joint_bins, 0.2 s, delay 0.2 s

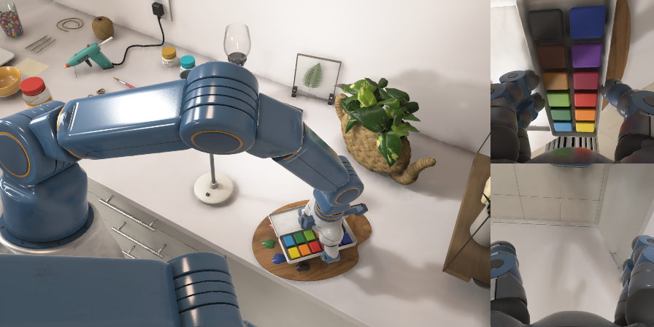R joints -28 38 4 94 -23 60 -45, 447 37 296, 0 0 -100, 0 100 0, 115, tips 0 -72 116, 15 70 117, -15 70 117. L joints 3 58 -45 88 27 37 89, 462 430 62, -3 3 -100, 73 -68 -5, 62, tips 0 42 115, 15 -43 117, -15 -43 117. Torso joints 349. Camera 548 -63 862, -32 57 -76, 87 50 1

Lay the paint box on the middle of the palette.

128 128 128 128 128 128 128 255 128 128 128 128 128 128 128 128 128 130 132 130 126 129 126 128 105 128 128 128 128 128 128 128 128 128 128
